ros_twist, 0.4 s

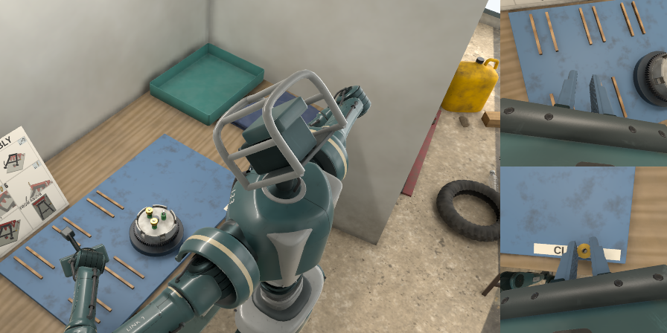R 320 -308 885, 46 12 -88, 27 -96 1, 19. L 457 263 997, 59 -30 -75, -44 -90 1, 21. Base. Camera -285 737 2233, 34 -61 -72, -82 -56 9

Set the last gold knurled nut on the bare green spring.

right_twist: {linear: {x: 0.058, y: 0.180, z: 0.090}, angular: {x: 0.00, y: 0.00, z: 0.27}}
right_gripper: {position: 0.014}
left_twist: {linear: {x: 0.000, y: 0.000, z: 0.000}, angular: {x: 0.00, y: 0.00, z: 0.00}}
left_gripper: {position: 0.021}
cmd_vel: {linear: {x: 0.000, y: 0.000}, angular: {z: 0.000}}
